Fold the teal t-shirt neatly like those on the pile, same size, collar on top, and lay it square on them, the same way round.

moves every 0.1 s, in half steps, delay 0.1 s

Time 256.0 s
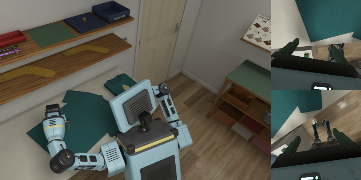C544 R512803475499600500591501542110e572762520 L403793441500600501591500542110e432754371

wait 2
L497504497500502500500
L496508493501506498500
L493514487503510497500
L490520482503514497500e492522481
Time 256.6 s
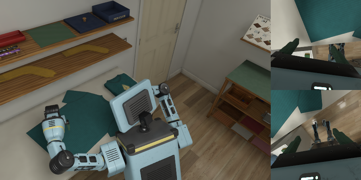C544 R512803475499600500591501542110e572762520 L402795440502600502592498538110e430756369

L487528480503518495500e490526482
L489534480504522493500e487534478
L489542480504528493500e484542475
L489548480506534492500e480550476
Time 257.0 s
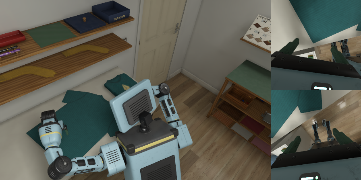C544 R512803475499600500591501542110e573762520 L400802435506600504597493522110e427763365

L492556485506538492500
L498562492508544492500
L504566499510550491500e474570487
L509568510510554491500e470576497
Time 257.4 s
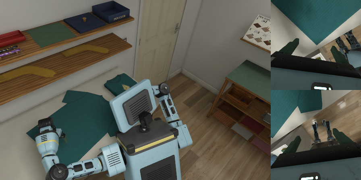C544 R512803475499600500591501542110e573762520 L399815433515599508598486488110e422777361

L513570522513556493500e469578507
L518566533515556494500e471574515
L522560542515550494500e471572525
L524552552513540493500e470568538
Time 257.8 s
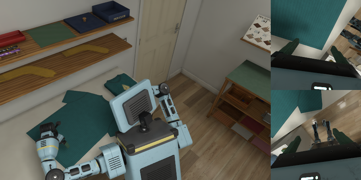C544 R512803475499600500591501542110e573762520 L402830440523597511585485449110e416794364

L525542562511530493500e468560548
L527532570509520494500
L529524573509516494500
L532518575505514495500e476536565
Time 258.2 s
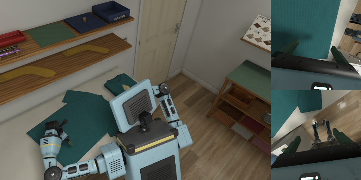C544 R512803475499600500591501542110e573762520 L408837455530595512573486433110e410806376

L534512574503514497500e479518570
L535504572500514502500e484508572
L536500568499512504500e487500569
L533496564497512507500e491492568
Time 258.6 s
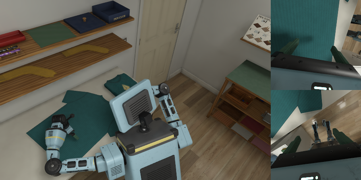C544 R512803475499600500591501542110e572762520 L416839471531595509565486426110e406808392

L532492558498512511500e495488565
L531490554499512513500e498480560
L528486549497510513500e500472562
L525482546497508515500e503468555
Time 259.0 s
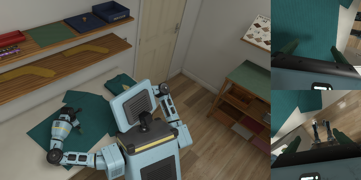C544 R512803475499600500591501542110e572762520 L423836483523597505560490420110e406804406

Re500500500 L522482540497508515500e506468550
L518482535497508515500e506466544
Re500498500 L515482527497506515500e509466539
L512482524497504515500e510466533
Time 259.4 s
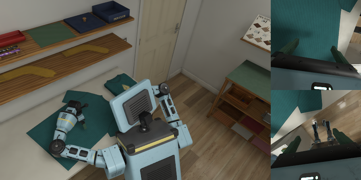C544 R512803475499600500591501542110e572762520 L427832490512599502556495417110e407797416

L509484521497502515500e509472531
L506484517499502513500e509472521
L505488513500502510500
L504492507500502508500
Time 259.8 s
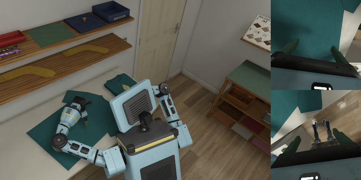C544 R512803475500600500591501542110e572762520 L428829494502600500555499417110e409791421

L501492506
hold
L500500502
hold
hold
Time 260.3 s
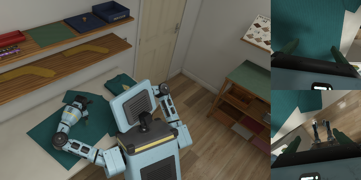C544 R512803475499600500591501542110e573762520 L429828495500600500555500416110e409790422

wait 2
Re488520509
Re479538515
Re480534511
hold
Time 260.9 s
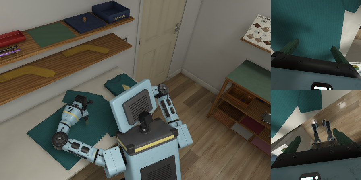C544 R512803475499600500591501542110e569768522 L429828495501600500555500416110e409790422

hold
hold
B498501503
B493504515
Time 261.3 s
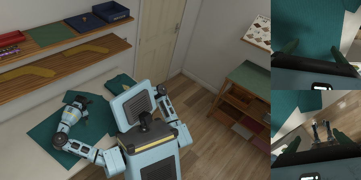C544 R512803475499600500591501542110e569768522 L429828495501600500555500416110e409790421

B484509532
L499498494500500500500 B475514548
B469517558
B466518565
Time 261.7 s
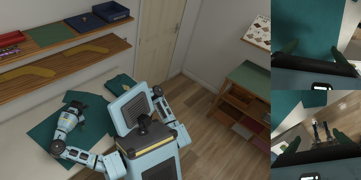C544 R504803461500600500586501551110e554768512 L420828472500600500563500423110e409790392

B466518566
B469516561
B474514551
B481510537
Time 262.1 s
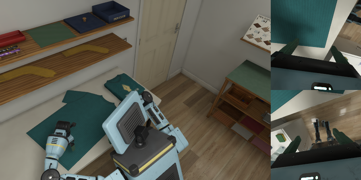C544 R496803434500600500574500567110e535768495 L411828429500600500577500436110e415790350

B490506520
hold
hold
hold
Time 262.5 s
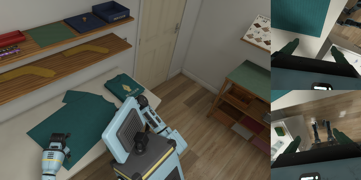C544 R495803427500600500571500571110e532768491 L410828417500600500580500440110e417790342

hold
hold
hold
hold
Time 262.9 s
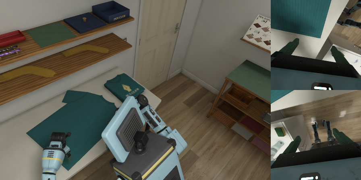C544 R495803427499600500571501570110e532768491 L410828417500600500580500440110e417790342

R506502536500514500494 L500502500500500500494
R512504569500526500487 L502504500500500500487
R515506583500530500500 L502506501
R514510579500532500494e558500546 L502506501500500500494
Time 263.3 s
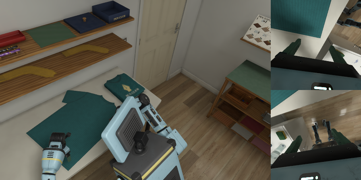C544 R496804437499600500579501561097e540770499 L410829417500600500580500440097e417790342

R511512573500532500500e559498542 L500508500
R512512571500530500493e552510539 L500508498500500500493
R510516570500530500500e547516536 L502510500
R510520570502532500494e547514532 L502512501500500500494
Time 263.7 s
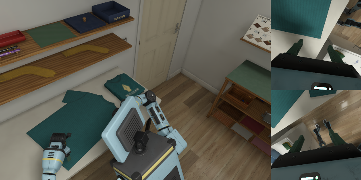C544 R499806453499600499591501541084e552772508 L410831417500600500580500440084e417791342

R511520565502532500500 L500512500
R510520561500532500494 L500512500500500500493
R508522560500530500500 L502512500
R507524558500530500493 L502512500500502500494
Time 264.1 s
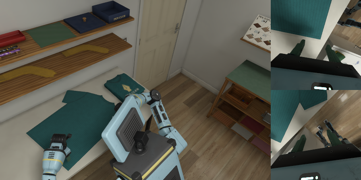C544 R502811467499600500598501517072e561776514 L411833417500600500580500440071e417792342

R508524553500532500500 L500514500
R507524550500532500495 L500514500500500500495
R505526548500530500500 L500514500
R505530548502530500495 L500516500500500500495
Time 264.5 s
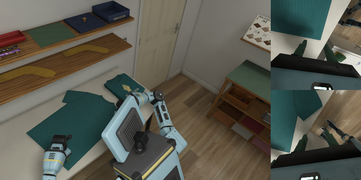C544 R503816479499600500600500494060e568780518 L411836417500600500580500440060e417793341

R504536544502532500500e525516511 L500518500
R504538542500532500495e529512510 L500520500500500500495
R505542540500530500500e525520511 L500522500
R505544538500530500495e521522510 L500522500500500500495
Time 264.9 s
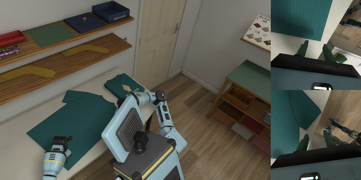C544 R504824489500600500596500470050e574784520 L411840417500600500580500440050e416795341

R503548538500532500500 L500524500
R502550536500532500495 L500526500500500500495
R503552532500530500500 L502526500
R502550526500528500500 L500524500
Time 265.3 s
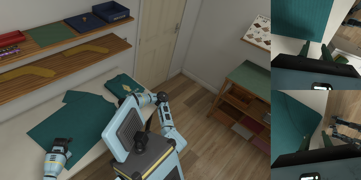C544 R505835496500600500586500449040e578789522 L411846418500600500580500440040e416797341

R502532516500518500500 L500514498
hold
R500500500 L500500500
hold
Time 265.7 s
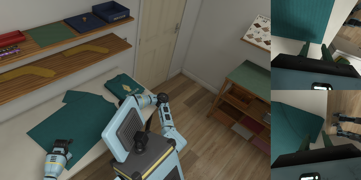C544 R506841499500600499580500440040e578791522 L411848417500600500580500440040e416798340

hold
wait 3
L500500502
hold
hold
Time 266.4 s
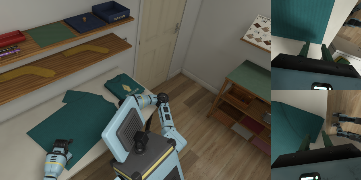C544 R506841499500600500580500440040e578791522 L411848418500600500580500440040e416798341

hold
R498528500 L500518498
R498554500 L500536498
R498566500 L500542500
R499564502502500501500e499522502 L498540500e500508498
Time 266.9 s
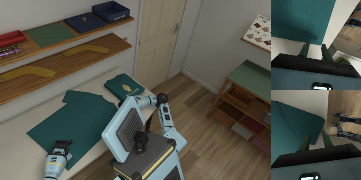C544 R505848499500600500580499440040e578796523 L411853417500600500580500440040e416801341

R499564502 L500542498
R498558500 L500538498
R500536500 L500524498
R500512500 L500508500
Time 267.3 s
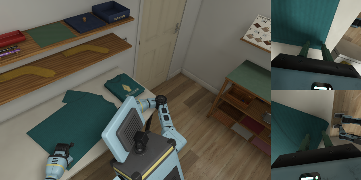C544 R505862500500600501580500440040e578801523 L410862417500600500580500440040e416803340

hold
hold
hold
R500502500 L500502500
R500504500 L500506500
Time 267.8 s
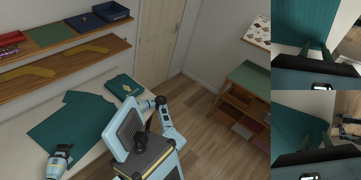C544 R505862500500600501580501440040e578801523 L410862417500600500580500440040e416803340

R500506500 L500508500
R500506500 L500506500
R500506500 L500506500
R500506500 L500506500
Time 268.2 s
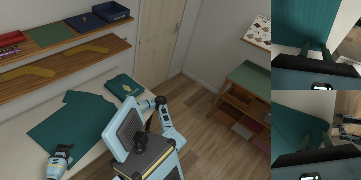C544 R505863500500600501580501440040e578801523 L410863417500600500580500440040e416803340

R500506500 L500506500
R500506500 L500508500
R500508500
hold
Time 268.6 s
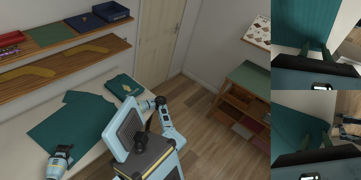C544 R505865500500600501580501440040e578802523 L410864417500600500580500440040e416804340

R499504502 L500506500
hold
hold
hold
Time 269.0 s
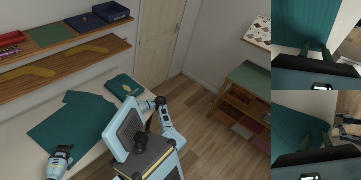C544 R505865500500600501580501440040e578802523 L410864417500600500580500440040e416804340

R500502500
R500504500
R500506500
hold
R500506500
hold
L500508500
hold
L500506500
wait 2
R500508500500500500495 L500506500498500499495
R500506500
L500508500
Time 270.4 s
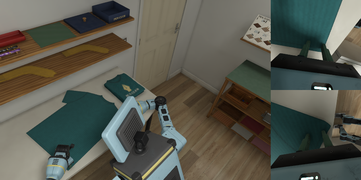C544 R505865500500600501580501440035e578802523 L410864417500600500580500440035e416804341

L500508500500500500500
R498506500500502500495 L500506500500500500495
hold
R500508500
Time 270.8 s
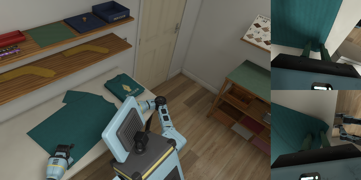C544 R505865500500600501580501439030e577803523 L410864418499600500580501440030e416804341

hold
R500506500500500500496 L501508498500500498496
hold
hold
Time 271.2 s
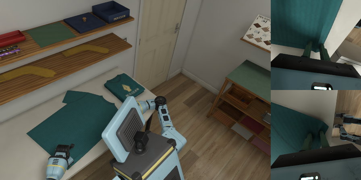C544 R505865500500600501580501439026e577803523 L410864418500600501580501440026e416804340

hold
R500506500500500500495 L500506500498500499495
hold
L500508500
hold
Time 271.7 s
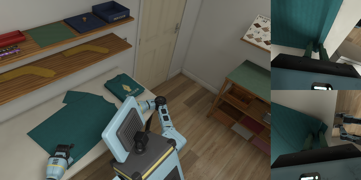C544 R505865500500600501580501439022e578803523 L410864418500600500580500440022e416804341

R500508502500500500495 L500506498500500500495
hold
R500506500
L500508500
R500506502500498498495 L500508500498500499496
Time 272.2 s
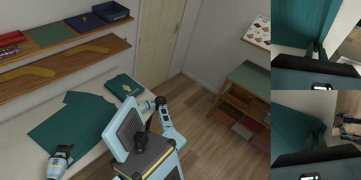C544 R505865500499600501579501439017e578803523 L410864418499600500580501440017e416804341

hold
R500508500500500500500
L501506498
R500506500500500500497 L501506498500500500496
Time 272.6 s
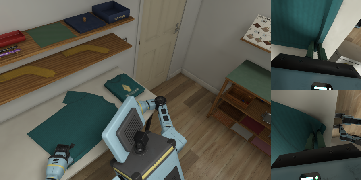C544 R505865500499600500580501440012e578803523 L410864418500600500580500440013e416804341

R500506500500500500497
L500508500
hold
R500508500500500498497 L500506500500500498497
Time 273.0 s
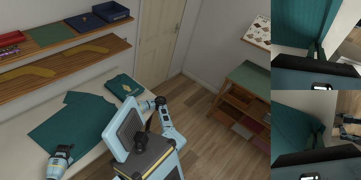C544 R505865500499600501580501440009e578803523 L410864418499600500580501440010e416804341

L500506500500500498497
hold
R500506502 L500508500
hold
L500506500498500500490
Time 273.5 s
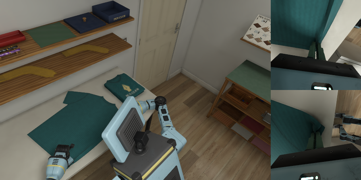C544 R505865500500600500580500440004e577803523 L410864417500600500580500440006e416804341

hold
R500508500
hold
hold
R500506502
hold
hold
R500508500
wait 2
R500506502
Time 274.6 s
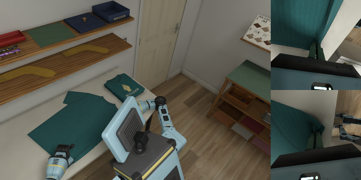C544 R505865500500600500580500440004e577803523 L410864417499600500580500440004e416804341

L500508500
hold
hold
R500508500 L500506500
hold
hold
hold
R500506502
hold
hold
hold
R500508500
hold
L500508500
R500506502
hold
L500506500
R500508500
hold
hold
R500506502
hold
L500508500
hold
R500508500 L500506500
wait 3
R500506502
L500508500
hold
R500508500
L500506500
hold
hold
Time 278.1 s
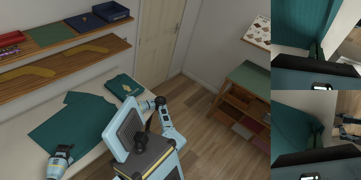C544 R505865500500600500580500440004e577803523 L410864417499600500580500440004e416804341

R500506502
hold
hold
hold
R500508500
L500508500
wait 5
R506492492500502500500 L501496494500502498500
R512478481 L504484489500504498500
R513476476500502500500 L505480486500504498500
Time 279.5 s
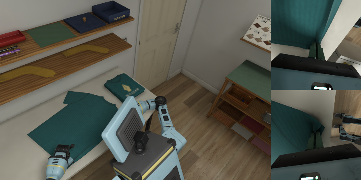C544 R506863498500600500579500439004e578802524 L411863416500600500579500439004e416804339

R514480474500504500500 L507484486500504498500
R516486474 L507490486500504500500
R516492472500504498500 L507492484500504500500
R516494472500506498500 L507494484500506500500
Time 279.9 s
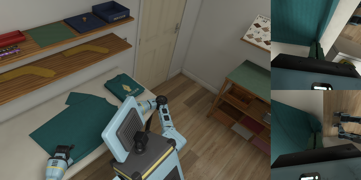C544 R510860492500600500578500437004e579800524 L412860413500600500577500437004e416803336

R516494470500506500500 L505496485500506498500
R517496469500504500500 L505496485500506498500
R519496469500504500500 L507496484500504500500
R519496469498506500500 L507496484500504500500
